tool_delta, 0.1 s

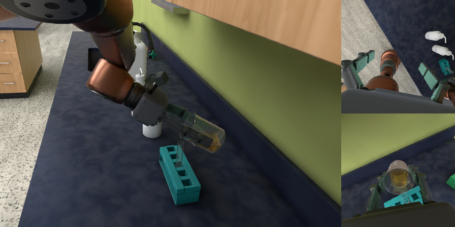R 104 341 551, 89 46 1, 1 0 -100, 68. L -385 91 936, 0 100 0, 87 0 -49, 138. Camera 508, 3 47 88, 100 -7 0

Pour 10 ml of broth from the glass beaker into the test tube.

R496501503500504500491 L500500500
